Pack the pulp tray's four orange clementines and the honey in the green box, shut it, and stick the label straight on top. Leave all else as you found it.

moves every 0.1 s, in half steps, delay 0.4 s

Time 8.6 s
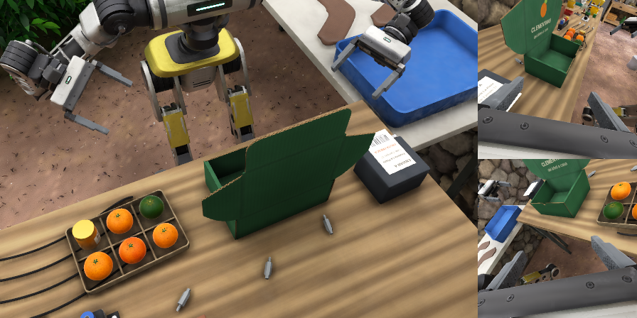C553 R438675412586549485465535413110e371703462 L569670430433545441433499574110e603668531

hold
R500506500 L500506500
R500520500e502520501 L500520500e500518500
R500536500e500536500 L500536500e500536500
R500544500e500544500 L500544500e500544500
R500542500e500542500 L500542500e500542500
R500534500e497536496 L500534500e501540498
R500520500e496522494 L500520500e501526498
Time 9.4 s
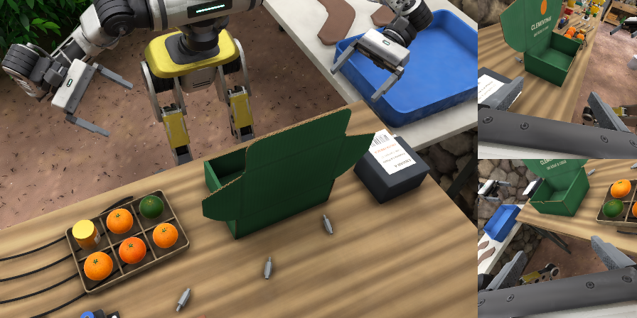C553 R438678412586549485465535413110e372705462 L569673430433545441433499574110e603670531

hold
hold
hold
hold
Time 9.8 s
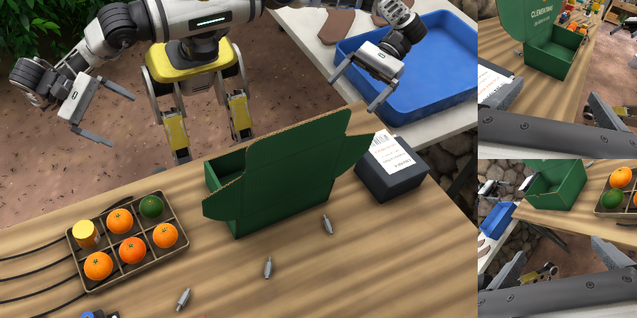C553 R438686412586549485465536413110e372714462 L569682430433545441433499574110e603679531

hold
L500500500
R503500499
R504500495
R507498494501498498500e506500487
R509498491503496499500e508502479
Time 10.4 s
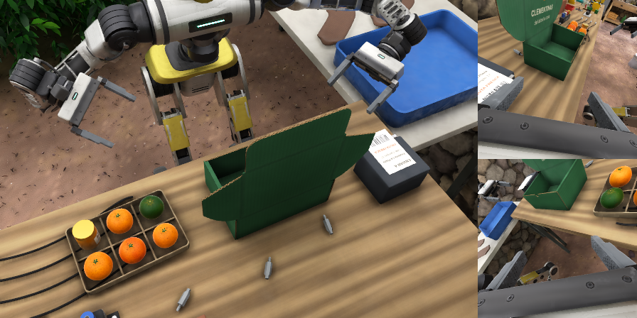C553 R438687412586549485465535413110e371715462 L569682430433545441433499574110e603680531

R512498488503496499500e508500475
R515498487503496499500e507498472
R518496486503494499500e508498469
R520496485504494502500e511496463
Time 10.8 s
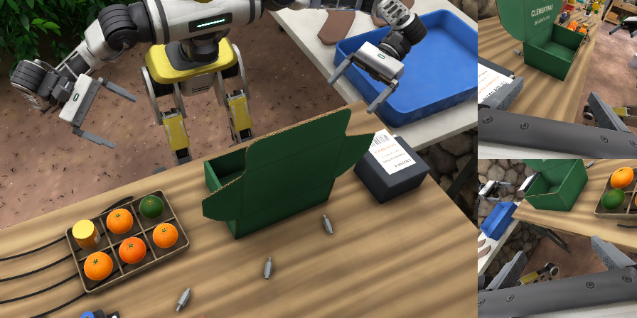C553 R439686411586549487466536413110e372715461 L569682430433545441433499574110e603680531

R522496482504494502500e511492459
R525496481505494503500e512490457
R526494479505494504500e513488455
R526494477504494506500e513484453
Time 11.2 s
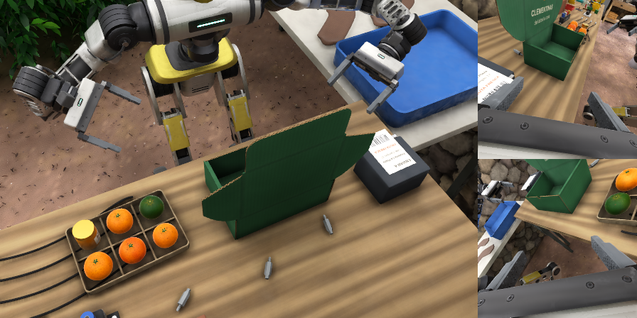C553 R443686408587549491470538413110e373715454 L569682430433545441433499574110e603680531

R529494476504494506500e513480453
R529494476505496509500e514476451
R528496473506496512500e514472451
R526496473505498513500e512466452
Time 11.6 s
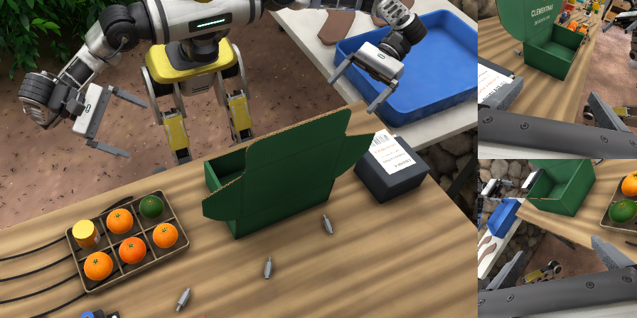C553 R448685404586552497473541413110e376713445 L569682430433545441433499574110e603680531

R523496471503500517500e510462456
R519496469500502518500
R515496467502504519500
R512496466502506519500e508452464
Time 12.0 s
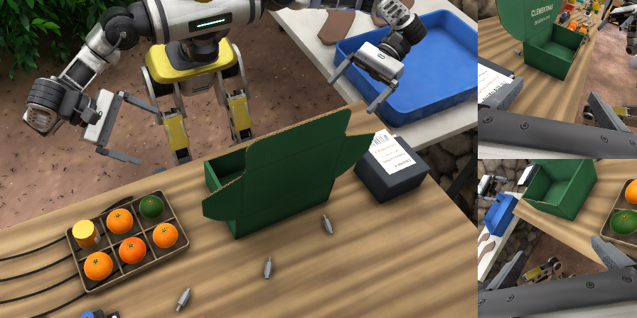C553 R455683398581558503473542413110e379707434 L569682430433545441433499574110e603680531

R505496462501510521500e503448470
R498496462500514522500e500446476
R490496460500516524500e499446479
R484494459500518522500e499448484
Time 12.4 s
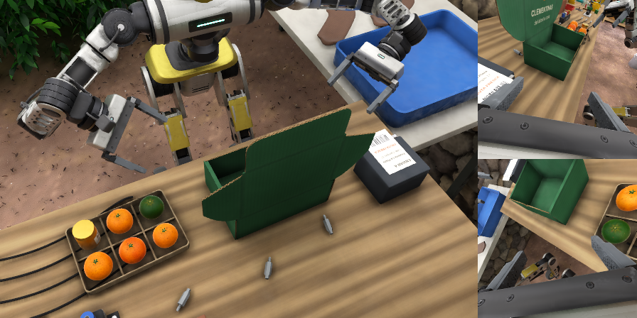C553 R459683392572569503466539415110e382698425 L569682430433545441433499574110e603680531

R476492458499520521500e496446489
R470492457499522521500e494444493
R462492455499524521500e492450498
R456488457498526519500e493456501
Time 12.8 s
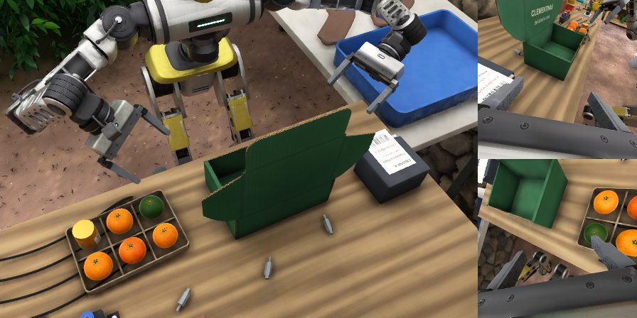C553 R458682383559581496451532419110e383686419 L569682430433545441433499574110e603680531

R450486461499528517500e488456506
R445488463499528517500e487458509 Le501498498
R441486465498528514500e488462512
R439484469498528513500e488466512 Le500506496
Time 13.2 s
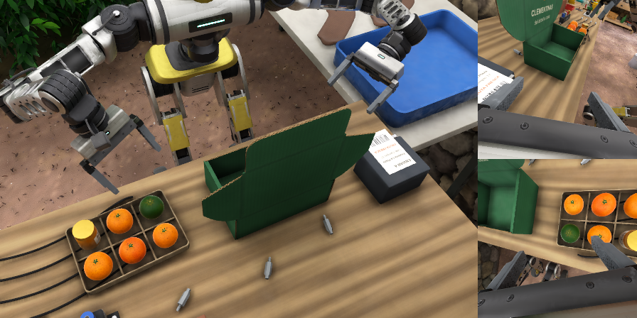C553 R451680373543589486433522429110e382675417 L569682430433545441433499574110e603680531

R440486474498528513500e490470511
R440488476499528511500e490476513
R441488479498526508500e489474515
R442488483498524508500e488478516
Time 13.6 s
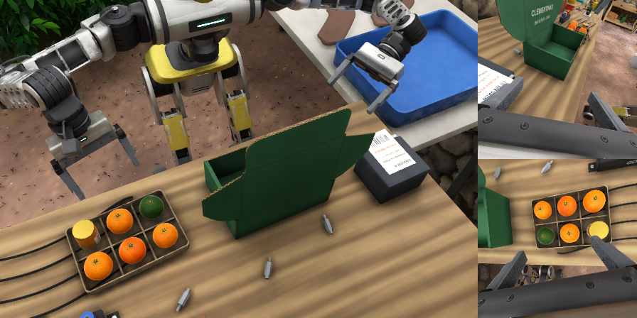C553 R438677365529593477417512445110e379666419 L569682430433545440433499574110e603679531

R444488487499522506500e489484515
R450490489499520506500e493484510
R455492492500518504500e493488510
R461494495500516504500e493492510
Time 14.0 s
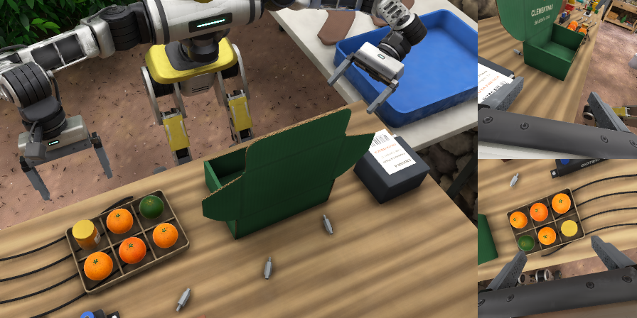C553 R425674360517595472407505463110e377660422 L569682430433545441433499574110e603680531

R467496495499514502500e494490508
R475496497499512502500
R480496500499508502500
R487498500
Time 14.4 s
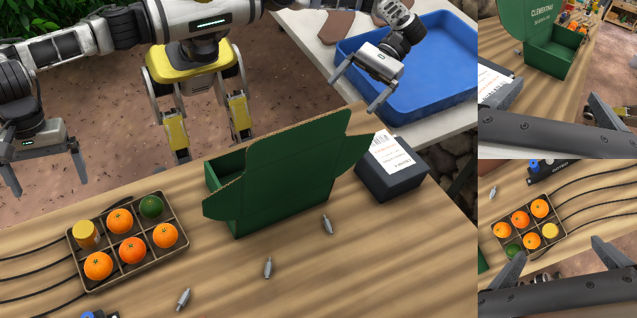C553 R414672357509595470403502477110e374656424 L569682430433545441433499574110e603680531

R494498499500502500500
R498500499
R500500500
hold
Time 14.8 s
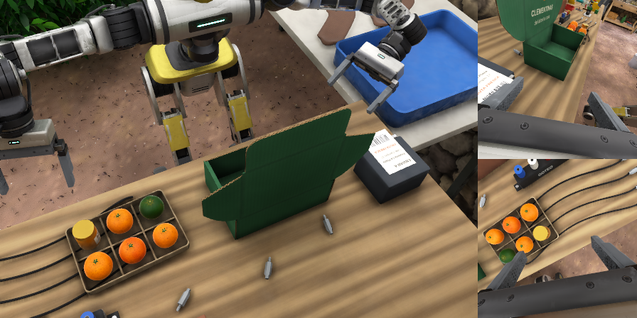C553 R409671357505595469401500485110e373655426 L569682430433545441433499574110e603680531

hold
R513518495500500500460
R527538491500500500460
R540554486502500501460
R545562484
R548566483
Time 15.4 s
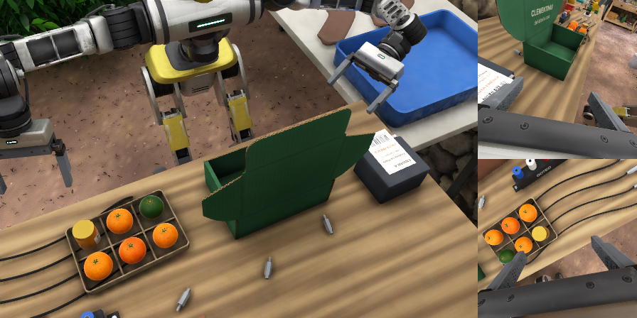C553 R409671357505595469401500486110e373656426 L569682430433545441433499574110e603680531

R545562484498500499461e514502485
R537550487
R527534491
R513518495500500500500
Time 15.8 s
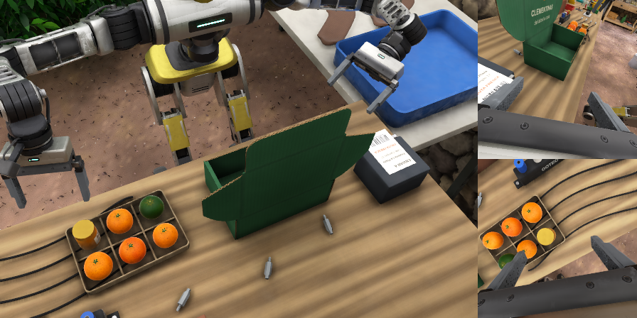C553 R416682354504595470401500486096e375658424 L569682430433545441433499574110e603680531

R504506500
hold
hold
R494516504
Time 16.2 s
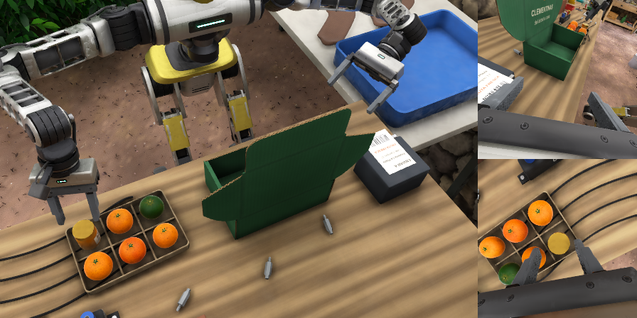C553 R425693351504595469401500486057e377659421 L569682430433545441433499574110e603681531

R488534506
R489548499
R497550492500500500495
R502546487
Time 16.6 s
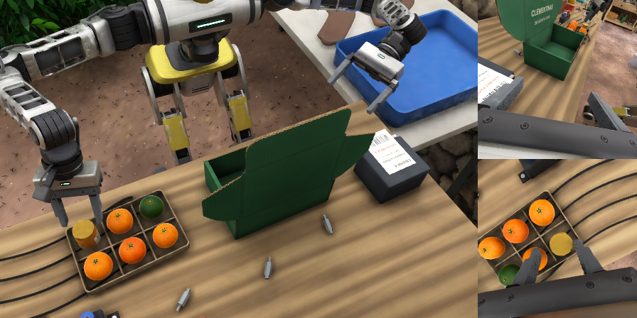C553 R425694351504595469401500486057e377659421 L569682430433545441433499574110e603681531

R502538487
R501522494
hold
hold
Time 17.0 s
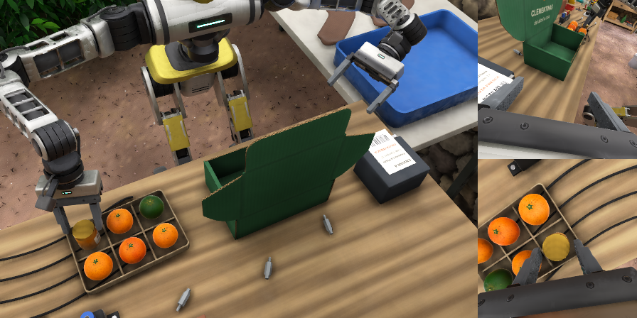C553 R424703351504595469401500486052e376662422 L569682430433545441433499574110e603681531

R500500500500500500493
hold
R500500500500500500493
hold
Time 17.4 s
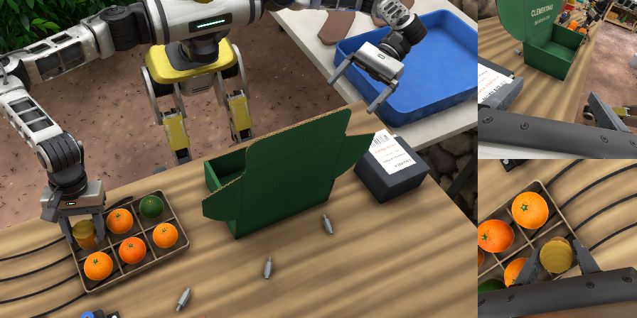C553 R424708349504595470401500486052e376663422 L569682430433545441433499574110e603681531

R500496500
R500472500500500500504
R502442501
R515424505
R530420512
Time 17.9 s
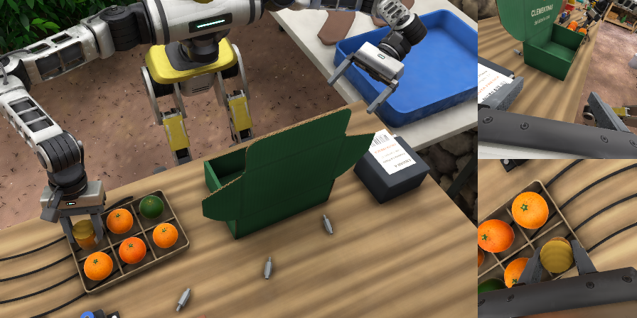C553 R424708349504595469401500486045e376663422 L569682430433545441433499574110e603681531

R533436514
R532456513
R519478507
hold
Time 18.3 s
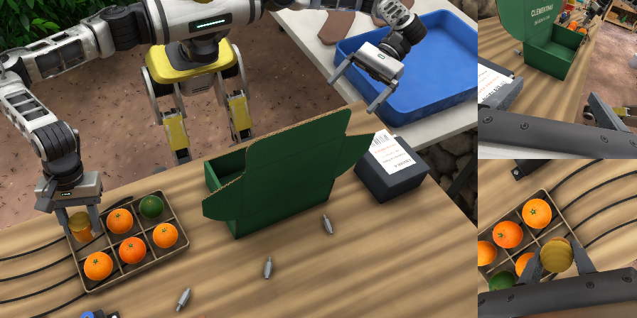C553 R425698350504595469401500486045e377660421 L569682430433545441433499574110e603681531

R500500500
hold
R505500503
R531496510
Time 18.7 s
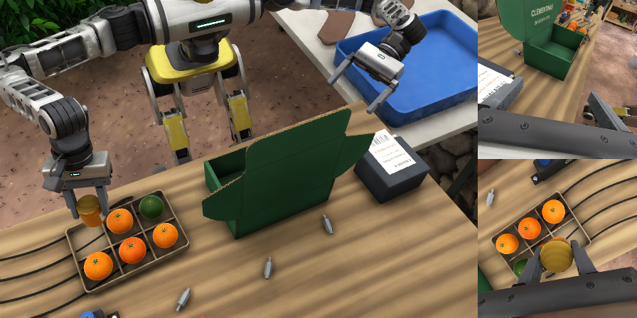C553 R431688352504595469401500486045e381657418 L569682430433545441433499574110e603681531

R562490518e526482482
R586486528499498502500e538476476
R598486531e546476473
R604486534500498500500
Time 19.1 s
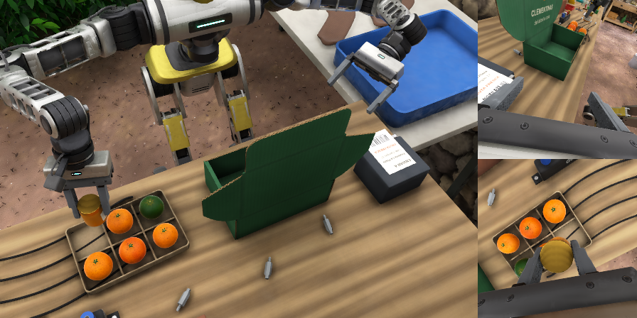C553 R432687353504595470401500486045e381657418 L569682430433545441433499574110e603681531

R604486534
R604488534501498498500
R604488532
R603488531500498500500
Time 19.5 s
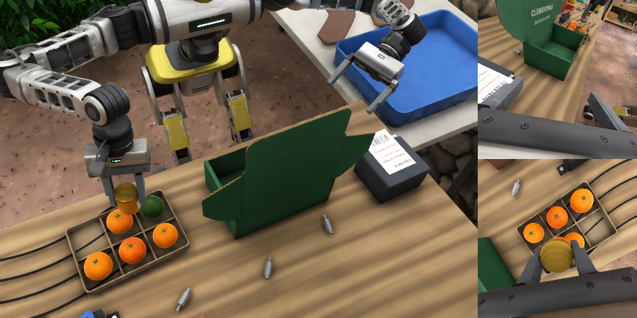C553 R452685359504595469401499485045e389652414 L569682430433545441433499574110e603680531

R602490533
R604492534500498500500
R604494534498496499500e587476495
R604498534
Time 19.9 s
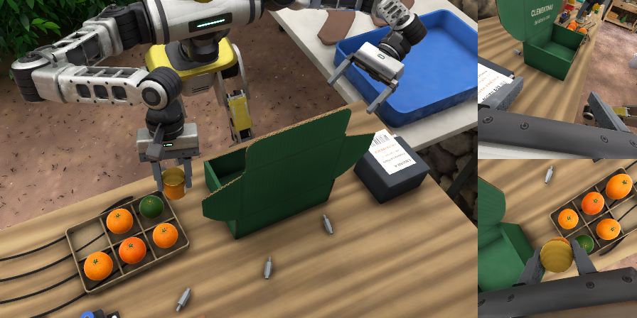C553 R474682367505595470401500484045e404648407 L569682430433545441433499574110e603680531

R602502533501498498500
R602512533
R596524530500498500500
R572552521
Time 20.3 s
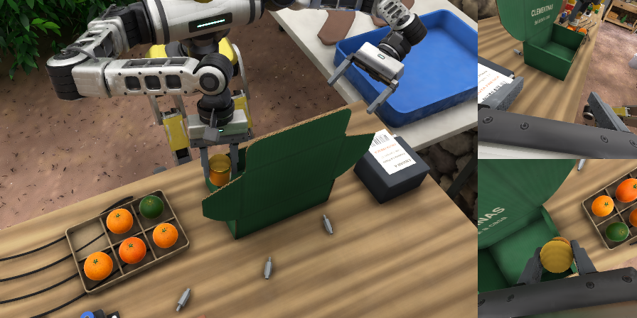C553 R497681374505595469402499482045e423644405 L569682430433545441433499574110e603680531

R544582510
R517592501
R503584499
R499564497
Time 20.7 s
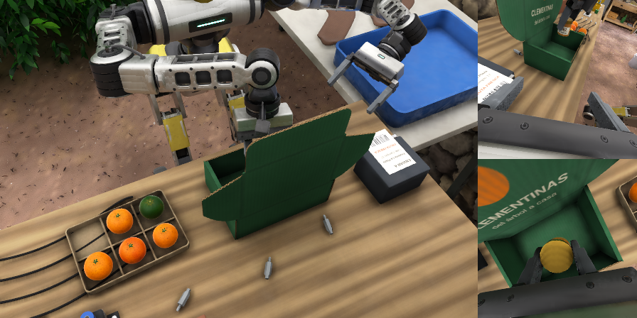C553 R519685382505595470402499481045e443643406 L569682430433545441433499574110e603680531

R500548500500500500510
R500526500500500500509
hold
R498500499
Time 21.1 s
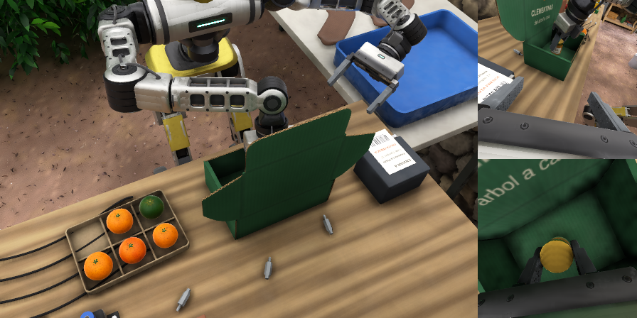C553 R522704382505595470402499481045e447652405 L569682430433545441433499574110e603680531

hold
hold
R500466500
R500432500
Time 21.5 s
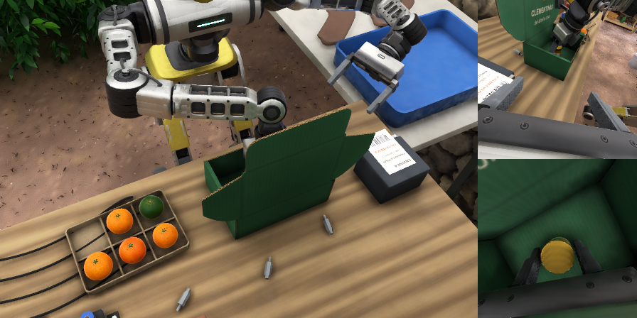C553 R522709382505595470402499481054e447655404 L569682430433545441433499574110e603680531

R498408504
R492404503500498500510
R473424492500488500500
R450452480500478500500
R430478471501470498500
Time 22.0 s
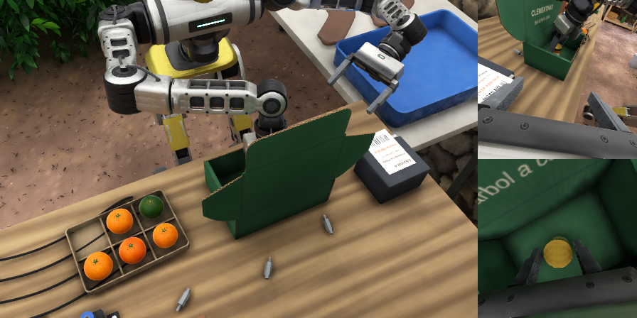C553 R522701382505595470402499481054e447651405 L569682430433545441433499574110e603680531

R418496463501466498500
R413504459500464500500
R412504456500462500500
R413504454500462500500
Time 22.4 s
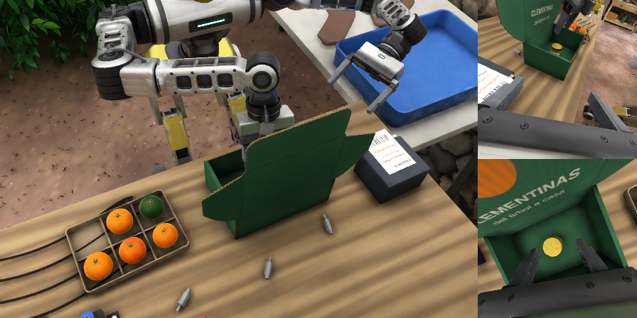C553 R516685380508595470404500472064e441645405 L569682430433545441433499574110e603680531

R414506453500464500500
R415514455502464501500
R415520455502462501500
R415526455499462502500e444520515
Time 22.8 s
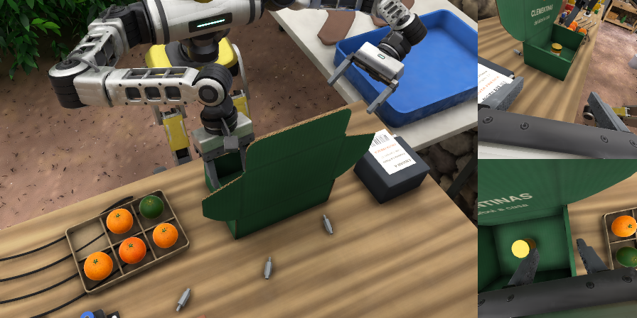C553 R498685371517595474415500447064e420649403 L569682430433545441433499574110e603680531

R416530458499464502500
R430528467499470502500
R448524475499476502500
R471512486
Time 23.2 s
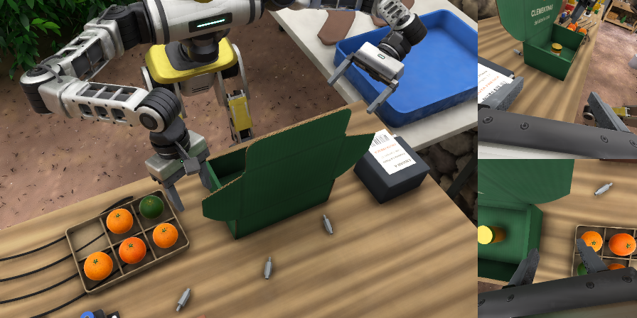C553 R479687361524595480433501426064e405654405 L569682430433545441433499574110e603680531

R491504496500496500500
hold
hold
R504522497
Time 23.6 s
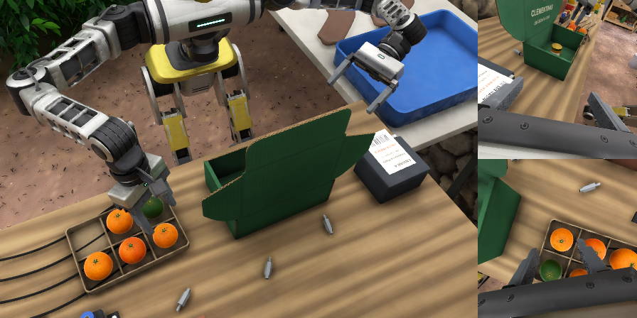C553 R464693353527595485452500412064e397658408 L569682430433545441433499574110e603680531

R508542497
R509550495
R509546495500500500496
R511542496
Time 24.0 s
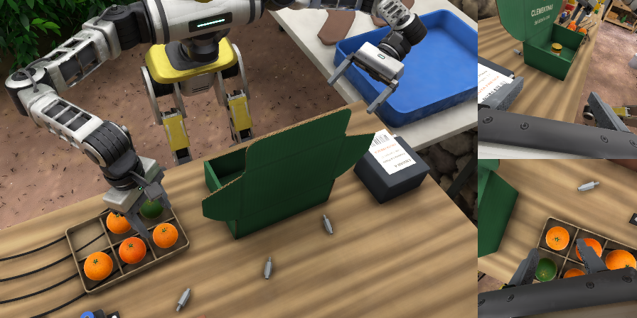C553 R462694352527595486453500411064e396659408 L569682430433545441433499574110e603680531

R511534496
R506520496
hold
hold
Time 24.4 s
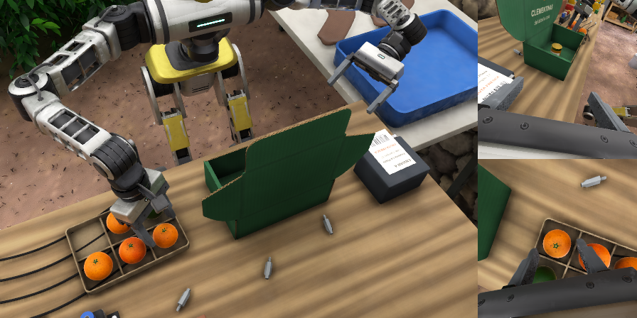C553 R464703351527595486453500412061e397662407 L569682430433545441433499574110e603680531

R500500500500500500496
hold
hold
hold
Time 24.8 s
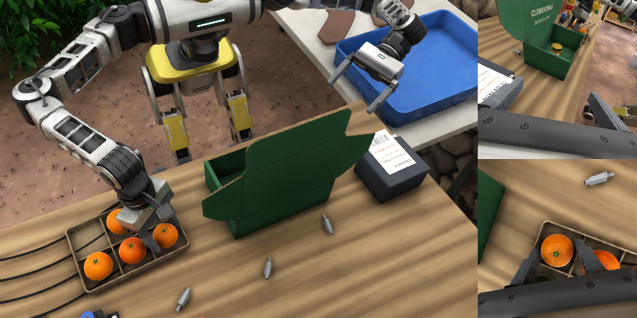C553 R466708351527595486453500412060e398664407 L569682430433545441433499574110e603680531

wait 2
R500500500500500500496
hold
R500500500500500500496
hold
R500496500500500500496
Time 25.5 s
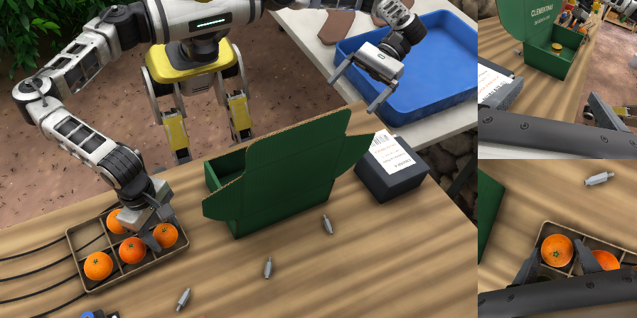C553 R466708351527595486453500412053e398664407 L569682430433545441433499574110e603680531

R500472500
R504444502498500499506
R513424510
R525420518
R530436521
R529458518
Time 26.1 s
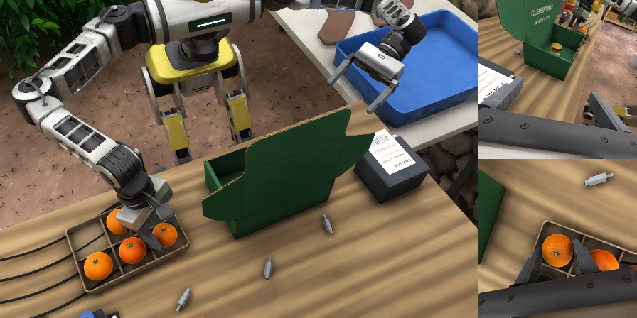C553 R466706351527595486453500412051e398663407 L569682430433545441433499574110e603680531

R517478510
hold
hold
hold
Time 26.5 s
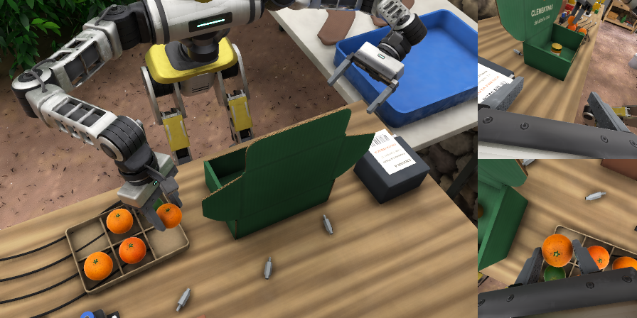C553 R470690354527595485453500412051e401657406 L569682430433545441433499574110e603680531

R526490515499500497500e510488498
R557476529496500494500
R580468540493498492500
R589468545492498489500
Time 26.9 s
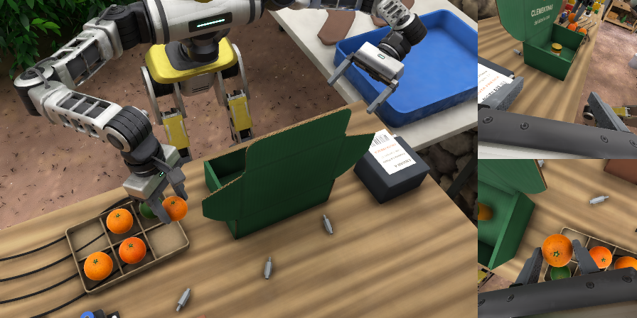C553 R472688355527595485453500412051e403656406 L569682430433545441433499574110e603680531

R593476551493498488500
R594484554494500488500
R595494552494500490500
R599498549494498490500
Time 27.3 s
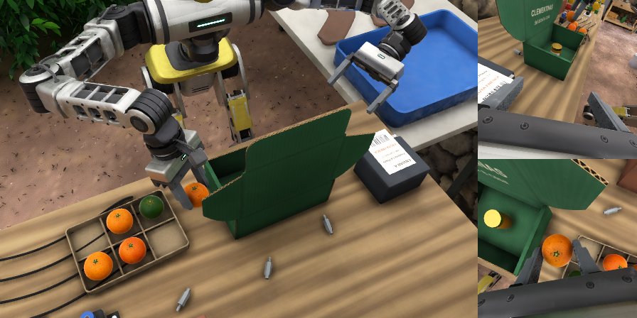C553 R483683361531594483454499411051e406653405 L569682430433545441433499574110e603680531

R602504542496498489500e563490494
R603508535498498490500
R603516525497498492500
R598528518497498492500
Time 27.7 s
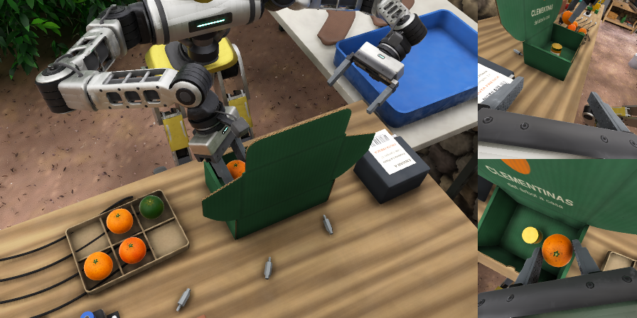C553 R506680374539589478454498411051e416651403 L569682430433545441433499574110e603680531

R573558510499500493500
R545584504
R521592497
R508584497
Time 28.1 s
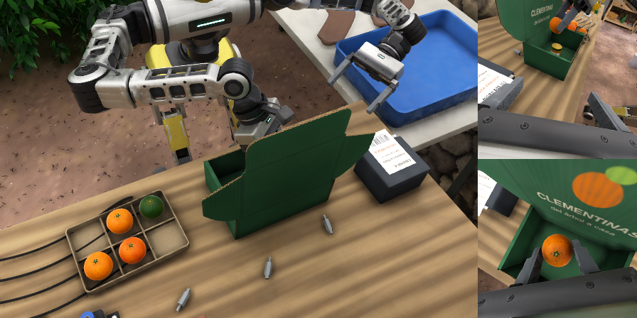C553 R529682381545586477455499410051e432650403 L569682430433545441433499574110e603680531

R501566498
R499548497500500500510
R500526500
hold
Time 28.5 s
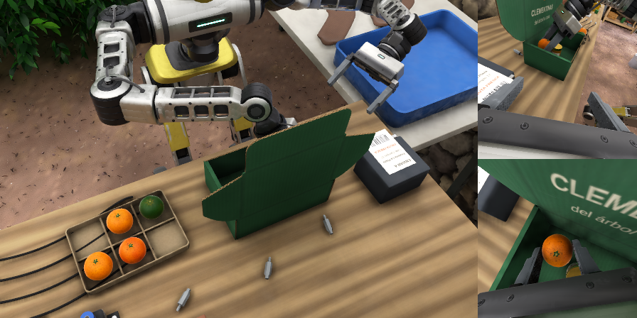C553 R538700382547585477455500411051e440658402 L569682430433545441433499574110e603680531

hold
hold
hold
R498466499
